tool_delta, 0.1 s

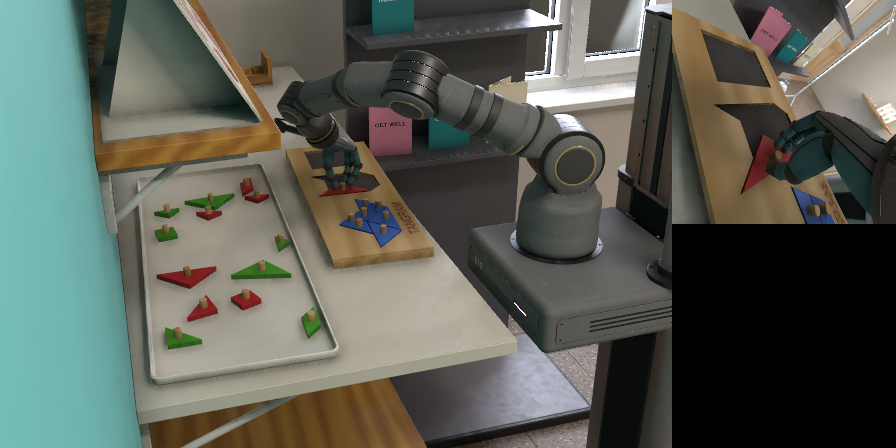R -10 695 1601, 0 100 -2, 76 1 65, 20, tips 13 23 104, 20 55 105, 5 56 105. Base. Camera 736, -1 44 90, 100 3 0

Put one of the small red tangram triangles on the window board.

R508490477500501493503t500499501i500501500m500501500 B500500500
